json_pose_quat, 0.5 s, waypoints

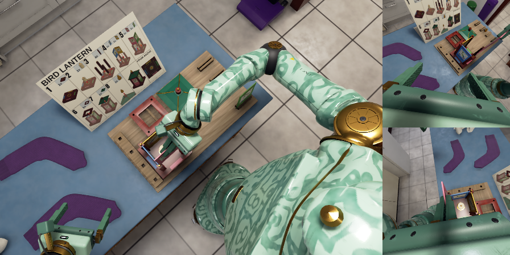R 394 14 1188, 16 62 -77, 97 -25 0, 2. L 479 265 1217, 28 -57 -78, -90 -44 0, 110. Base. Camera 278 56 1938, 12 -19 -98, -84 -54 0
{"right": {"position": [0.394, 0.014, 1.188], "rotation": [0.208, -0.744, -0.575, -0.268], "gripper": 0.002}, "left": {"position": [0.479, 0.265, 1.217], "rotation": [0.177, 0.799, -0.500, 0.284], "gripper": 0.110}, "base": [0.000, 0.000, 0.000]}

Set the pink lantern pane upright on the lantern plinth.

{"right": {"position": [0.394, 0.014, 1.087], "rotation": [0.203, -0.747, -0.574, -0.268], "gripper": 0.000}}
